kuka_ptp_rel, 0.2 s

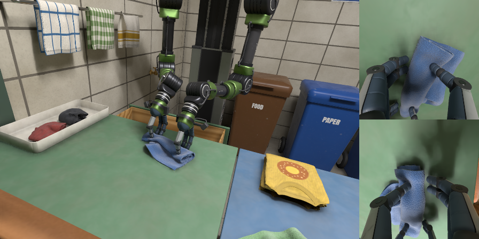R joints -29 -8 107 -33 -61 -135, 476 -81 829, 16 -3 -99, -97 18 -16, 31, tips 0 -25 145, 12 23 146, -12 23 146. L joints -23 0 100 -14 -55 -161, 527 64 828, 11 -1 -99, 99 -12 11, 43, tips 0 31 145, 12 -29 147, -12 -29 146. Torso joints 656. Base. Camera 1179 264 1273, -86 -29 -43, -36 93 8

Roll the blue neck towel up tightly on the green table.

R: PTP_REL {A1 0.08, A2 0.10, A3 -0.01, A4 -0.08, A5 0.10, A6 -0.03}
R: GRIP(22.9)
R: SET_thumb({thumb_x 0.0, thumb_y 3.0, thumb_z -0.1})
R: SET_index({index_x 0.0, index_y -3.6, index_z 0.0})
R: SET_middle({middle_x 0.0, middle_y -2.9, middle_z 0.0})
L: PTP_REL {A1 0.03, A2 0.20, A3 -0.05, A4 0.04, A5 -0.12, A6 -0.07}
L: GRIP(33.8)
L: SET_thumb({thumb_x 0.0, thumb_y -3.1, thumb_z 0.0})
L: SET_index({index_x 0.0, index_y 3.6, index_z 0.0})
L: SET_middle({middle_x 0.0, middle_y 3.5, middle_z 0.0})
